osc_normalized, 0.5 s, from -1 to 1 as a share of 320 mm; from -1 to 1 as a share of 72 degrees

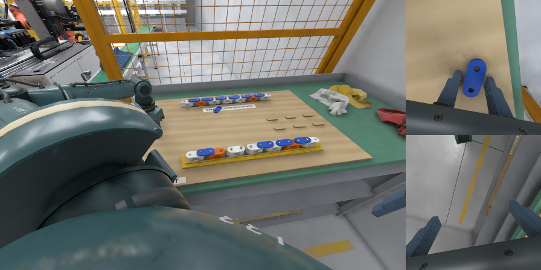R 394 -134 178, 0 0 -100, 0 100 0, 110. L 221 568 24, 0 0 -100, -52 86 0, 38. Base. Head 50 44. Camera 82 63 461, 46 55 -69, 77 -64 0

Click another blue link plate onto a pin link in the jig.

[0.000, 0.000, 0.000, 0.000, 0.000, 0.000, -1.00, 0.000, 0.000, 0.000, -0.001, -0.002, -0.001, 1.00, 0.000, 0.000, 0.000, 0.000, 0.000]
